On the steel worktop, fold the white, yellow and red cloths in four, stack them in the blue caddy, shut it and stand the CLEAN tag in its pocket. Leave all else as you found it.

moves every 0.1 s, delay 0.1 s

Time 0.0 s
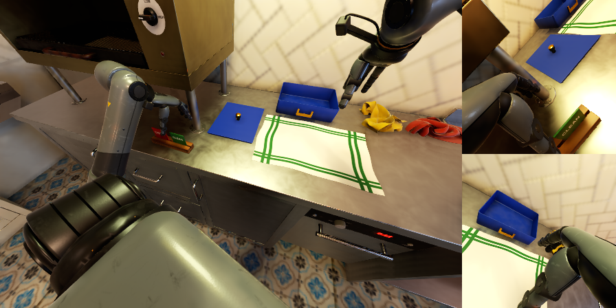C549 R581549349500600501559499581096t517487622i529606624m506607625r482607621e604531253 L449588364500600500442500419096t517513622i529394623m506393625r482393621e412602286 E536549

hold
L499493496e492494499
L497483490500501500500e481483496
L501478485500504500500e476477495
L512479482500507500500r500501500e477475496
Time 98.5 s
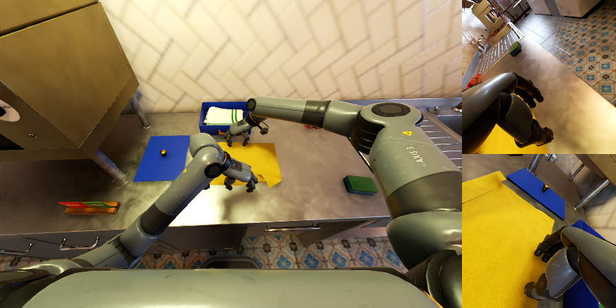C551 R508633375499600500400499509049t517513624i527580625m506580625r487540567e579552309 L509625312500600500400500500049t517486624i527420624m506420625r487459567e429616259 E500552

R500505501500500499500
Rm500503501
L500501502
R501504500
hold
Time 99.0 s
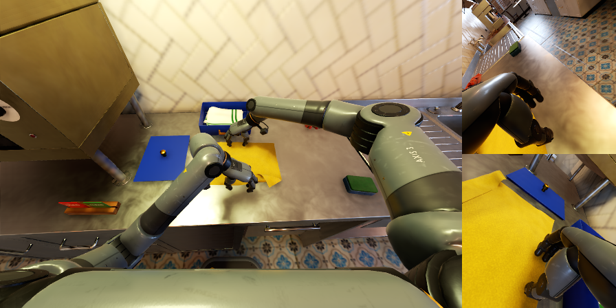C551 R508633375500600501400499509050t517513624i527580624m506580624r487540567e579552309 L509626312500600500400500500049t517486624i527420624m506420625r487459567e429616259 E500552

Rm500503501
hold
L499501509
L497503523
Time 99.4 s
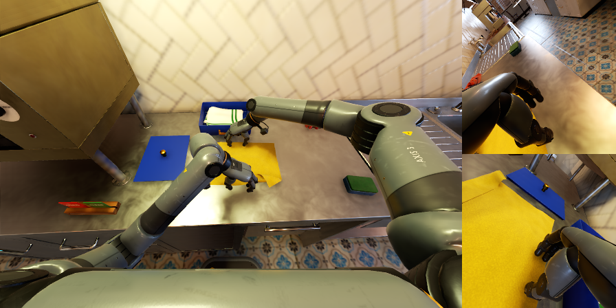C551 R508633375500600501400500509050t517514624i527580624m506580624r487540567e579552309 L509626313500600500400500500049t517486624i527420624m506420625r487459567e429616259 E500552

L497506530
L497508529e506495513
L498510523
L498511517
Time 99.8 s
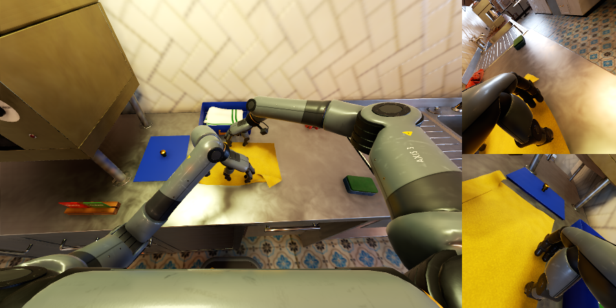C551 R508634375500600501400500509050t517514624i527580624m506580624r487540567e579552309 L508629324500600499400500500049t517486624i527420624m506420625r487459567e431614265 E500552

L498514511
L499516505
Rm500502502 L500514502
hold
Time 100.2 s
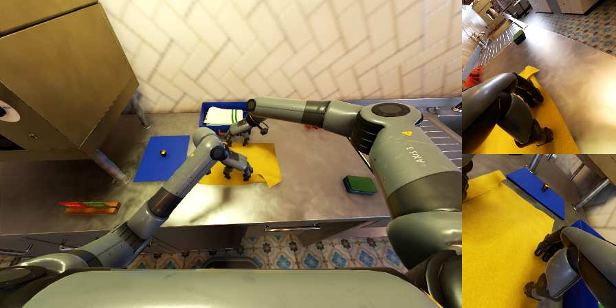C551 R508634375500600501400500509050t517514624i527580624m506580624r487540567e579552309 L507635328500600499400500500049t517486624i527420624m506420625r487459567e431614266 E500552

L500503500
R500505500m500502501
Lm500499501
L500503498
L500504493i500499501
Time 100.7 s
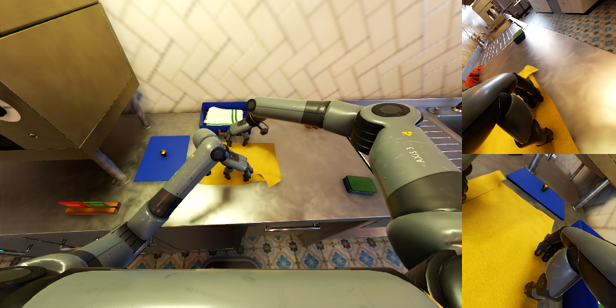C551 R508634375499600501400499509050t517514624i527580624m506580625r487540567e579552309 L508635328500600500400500500049t517486624i527420624m506421624r487459567e431614266 E500552

L500504489m500498501
Rm500503501 L500504487t501500500
L500505487
L500505487
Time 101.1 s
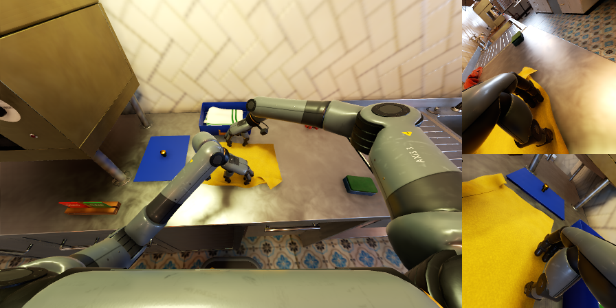C551 R508634375499600501400499509050t517514624i527580624m506580625r487540567e579552309 L508635324501600501400501499050t516486624i527420625m506420625r487459567e430615263 E500552

L500505486m500499500
L500505486t502500500
L500505486
L500505487i500500499
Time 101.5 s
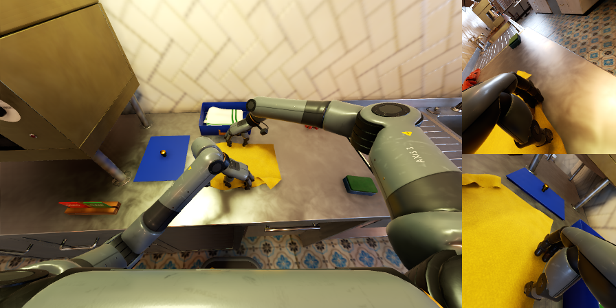C551 R508634375500600501400499509050t517514624i527580624m506580625r487540567e579552309 L508635318501600501400501500050t516486623i527420625m506421624r487459567e429616259 E500552

L501505486
Rt498500500 L501505485t503500500m500497501
Rm500504501 L501505487e501503490
Rt498499500 Lt504500500
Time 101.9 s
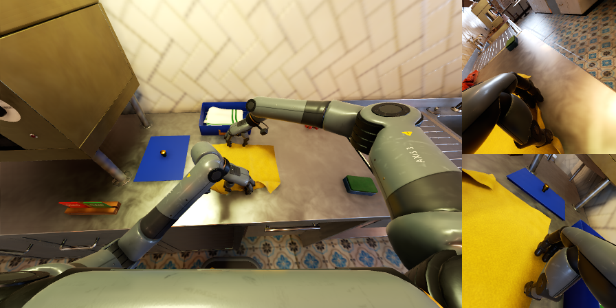C551 R508634375500600500400500509049t517514624i527580624m506580625r487540567e579552309 L508635313500600501400500499050t516487623i527420624m506421624r487459567e428617256 E500552

hold
Lm500496501
hold
Lm500496502
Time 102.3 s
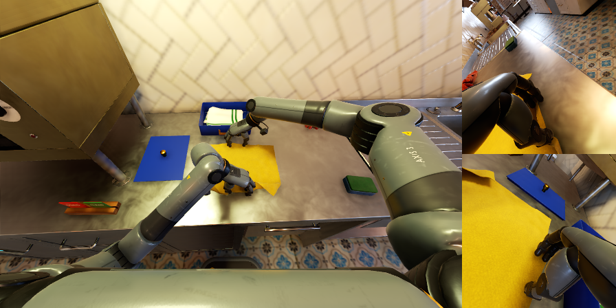C551 R508634375500600500400500509049t517514624i527580624m506580624r487540567e579552309 L508635313500600501400500500050t517486623i527420624m506421624r487459567e428617254 E500552

Lt503501501m500496502
hold
Rt498499500 Lm500495502
hold
